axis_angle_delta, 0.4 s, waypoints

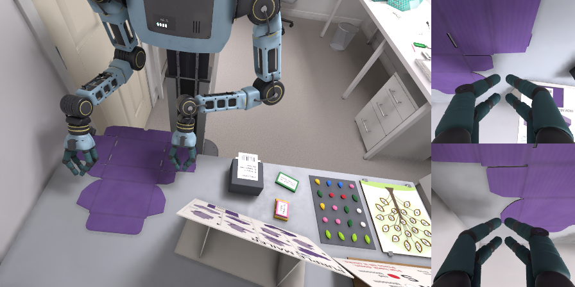R 445 -288 859, 56 0 -83, 0 100 0, 4, tips 18 -10 131, 19 10 131, -19 10 131, -19 -10 132. L 380 46 859, 55 0 -83, 0 100 0, 7, tips 18 12 131, 19 -12 131, -19 -12 131, -19 12 131. Base. Camera 792 129 1582, -59 4 -81, -8 99 10

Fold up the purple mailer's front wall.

right position: 0.0 0.0 0.0; gripper: 0.4; thumb: 0.0 0.0 0.0; index: 0.0 0.0 0.0; middle: 0.0 0.0 0.0
left position: 0.0 0.0 0.0; gripper: 0.8; index: 0.0 0.0 0.0; middle: 0.0 0.0 0.0; ring: 0.0 0.0 0.0
base: -4.2 0.0 0.0
